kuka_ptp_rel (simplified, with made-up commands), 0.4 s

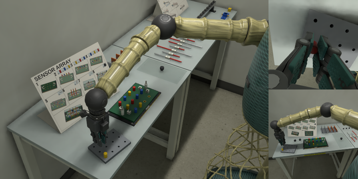R joints 94 -3 72 66 101 75 -79, 808 254 90, 1 0 -100, -56 -83 -1, 11. Torso joints 710. Camera 548 1049 1058, 11 -76 -64, -99 -15 1

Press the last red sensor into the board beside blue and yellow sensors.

PTP_REL {A1 3.46, A2 9.43, A3 -0.08, A4 14.25, A5 -0.70, A6 -0.63, A7 1.67}
GRIP(0.1)
